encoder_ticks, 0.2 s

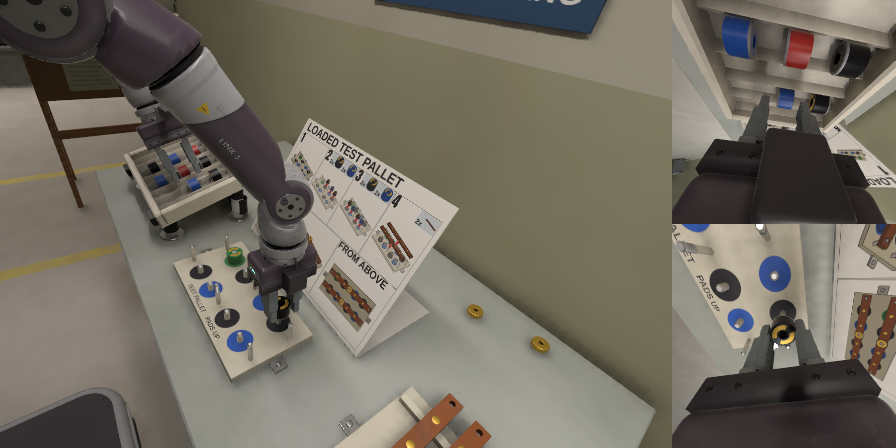R joints 17 65 11 67 0 37 72, 537 -337 66, 0 0 -100, 100 0 0, 32. L joints -5 36 34 85 69 21 26, 514 75 129, 24 -35 -90, 97 -1 26, 40. Torso joints 853. Base. Camera 343 -669 514, 54 62 -57, 80 -59 11
2245,2786,2179,2809,2051,2464,2872,32,1993,2463,2436,3015,2835,2286,2349,40,853,0,0,2048

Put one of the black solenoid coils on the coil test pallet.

2244,2789,2180,2808,2052,2460,2873,0,1993,2460,2450,3006,2857,2284,2336,40,853,0,0,2048
